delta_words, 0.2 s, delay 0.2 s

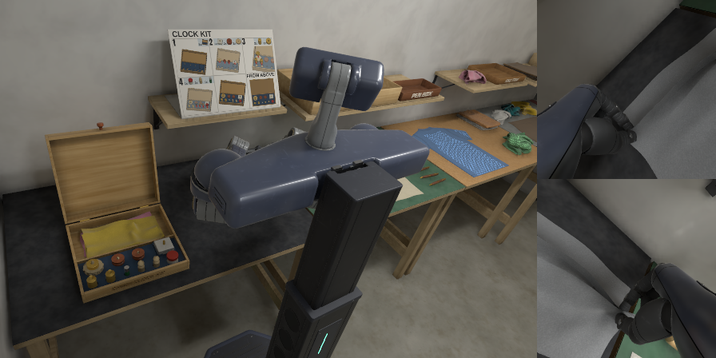R 155 939 1389, 0 100 -1, -60 1 80, 0, tips 16 38 123, 17 55 124, 7 45 63, -10 43 56, -22 42 51. L -29 940 1284, 0 100 -1, 38 -1 -92, 0, tips 15 -44 125, 16 -58 126, 7 -45 63, -10 -42 56, -22 -42 51. Base. Camera 996, 9 59 80, 99 -15 0

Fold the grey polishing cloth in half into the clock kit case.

R right 1 up 8 near 2 tipaway 0t501506498i501494498m500500501r500500500l500500500 L right 2 up 8 near 3 tipaway 0t501488496i502513496m500500500r500500500l500500500
